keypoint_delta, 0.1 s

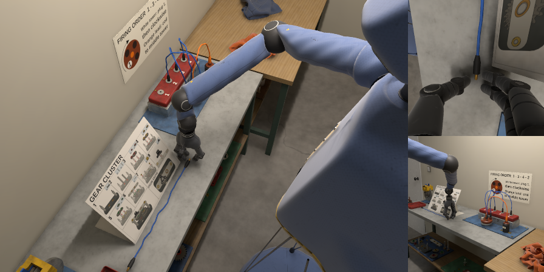R -75 1342 878, 1 100 0, -91 0 41, 22, tips 0 -23 177, 15 21 178, -15 21 178. Base. Camera 2148, -1 80 60, 100 1 0

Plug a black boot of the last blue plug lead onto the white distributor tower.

R503504495496501502504500499t500500500i500500500m500500500 B500500500
